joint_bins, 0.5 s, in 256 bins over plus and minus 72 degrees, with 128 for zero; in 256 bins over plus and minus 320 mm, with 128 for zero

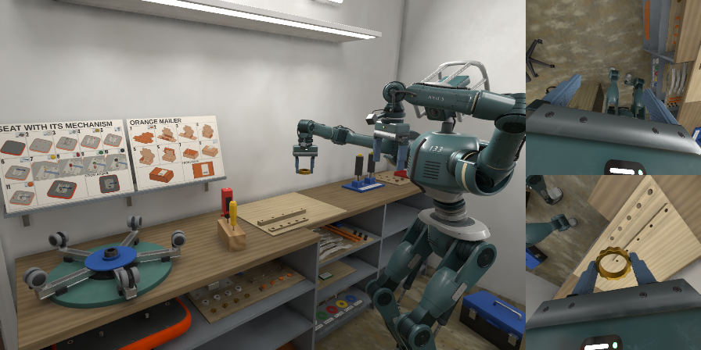R joints 98 54 -84 88 94 -104 -42, 494 -320 1049, -1 0 -100, 97 -23 -1, 57. L joints 144 38 -120 91 130 -97 44, 430 213 1202, 0 0 -100, 0 -100 0, 110. Torso joints 383. Base. Camera 1036 1064 1408, -23 -94 -25, -97 24 1

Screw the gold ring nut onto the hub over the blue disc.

128 128 128 128 128 128 128 110 128 128 128 128 128 128 128 255 128 146 135 128
